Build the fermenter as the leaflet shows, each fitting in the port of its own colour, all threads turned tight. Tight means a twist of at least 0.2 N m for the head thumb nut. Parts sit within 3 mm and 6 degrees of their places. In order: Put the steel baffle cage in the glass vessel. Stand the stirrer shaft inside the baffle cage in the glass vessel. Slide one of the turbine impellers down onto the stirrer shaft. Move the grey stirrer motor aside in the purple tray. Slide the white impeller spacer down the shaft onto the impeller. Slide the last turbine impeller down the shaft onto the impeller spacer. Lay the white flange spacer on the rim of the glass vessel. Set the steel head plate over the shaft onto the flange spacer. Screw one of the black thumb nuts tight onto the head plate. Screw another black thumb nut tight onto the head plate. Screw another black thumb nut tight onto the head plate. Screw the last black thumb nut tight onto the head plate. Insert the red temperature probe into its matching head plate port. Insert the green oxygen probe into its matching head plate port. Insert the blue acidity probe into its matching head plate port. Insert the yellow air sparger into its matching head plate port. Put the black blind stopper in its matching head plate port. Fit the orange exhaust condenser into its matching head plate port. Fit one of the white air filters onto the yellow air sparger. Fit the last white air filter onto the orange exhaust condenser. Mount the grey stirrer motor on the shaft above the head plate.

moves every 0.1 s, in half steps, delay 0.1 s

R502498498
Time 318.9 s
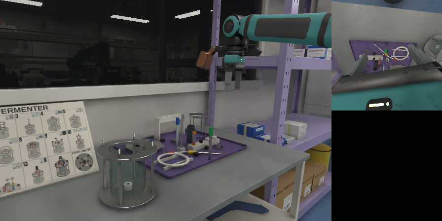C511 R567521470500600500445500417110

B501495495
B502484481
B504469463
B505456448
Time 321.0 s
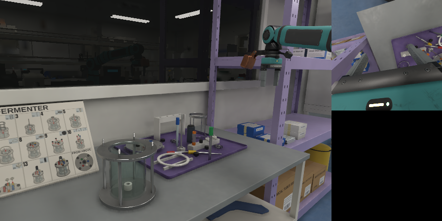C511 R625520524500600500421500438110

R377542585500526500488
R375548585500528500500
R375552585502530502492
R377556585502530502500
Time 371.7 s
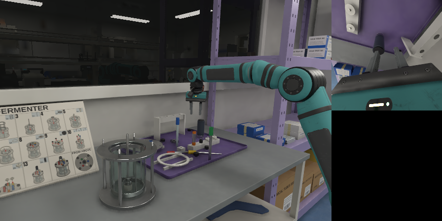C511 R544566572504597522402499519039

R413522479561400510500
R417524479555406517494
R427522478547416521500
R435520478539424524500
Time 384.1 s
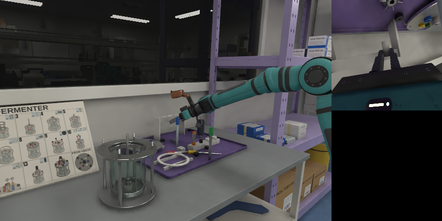C511 R509573560419550530465500406017

R467398374502506500500
R464422356502508500500
R459442344500510502500
R459454340500512502500
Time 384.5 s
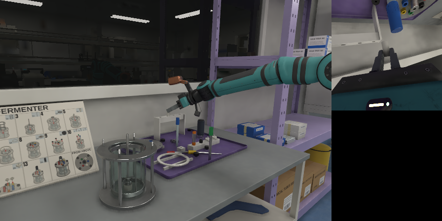C511 R504555543420550533462500407017

R458464336500512500500
R460468336500512500500
R461472340500510500500
R461472346500510500500
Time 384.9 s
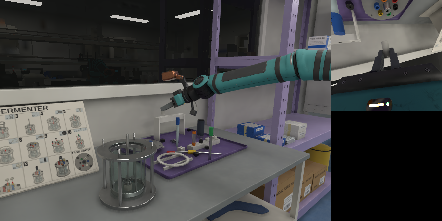C511 R497549517422550539456500410017

R463474352498510500500
R463474354498510502500
R463474354500510502500
R463472350500510502500
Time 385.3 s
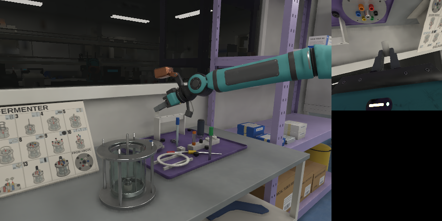C511 R491546492425550543450500413017

R461472346500510500500
R461472342500512500500
R461472340500512502500
R460472338500512502500
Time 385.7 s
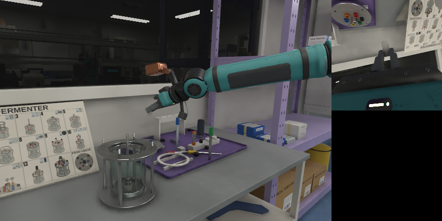C511 R484542467428550547446501416017

R461476340500512502500
R461480340500510500500
R463486350498508500500
R468494366498506500500
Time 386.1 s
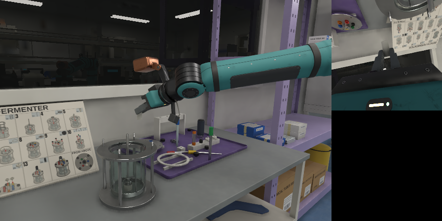C511 R477538441431550552440501420017

R474504391
R482516425
R489518455
hold
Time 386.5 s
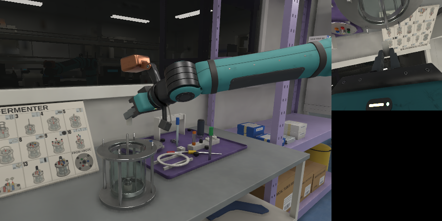C511 R472539422433550554437500422017

hold
hold
hold
R504498500
R504502500
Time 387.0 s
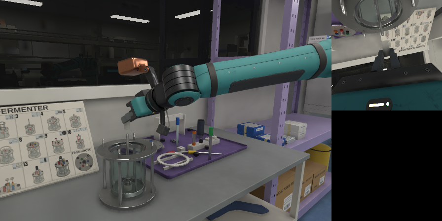C511 R472541419432550554438500422017

R504506500
R504510500
R504510500
R504512500
